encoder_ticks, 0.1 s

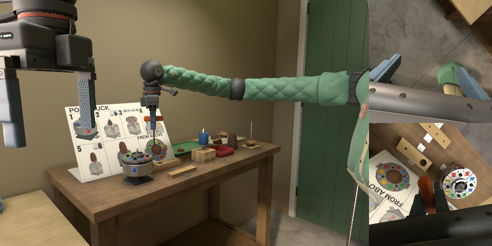R joints 88 28 -79 89 -92 99 37, 851 -52 188, 0 0 -100, -39 92 0, 15. L joints -23 121 20 100 117 -79 20, 705 566 295, 0 0 -100, 0 -100 0, 110. Torso joints 638. Base. Camera 447 827 350, 30 -94 -16, -95 -30 -1
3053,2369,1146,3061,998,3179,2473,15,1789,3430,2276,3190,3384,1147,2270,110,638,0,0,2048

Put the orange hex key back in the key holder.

3048,2395,1143,3087,1002,3178,2143,6,1788,3430,2276,3190,3384,1147,2271,110,638,0,0,2048
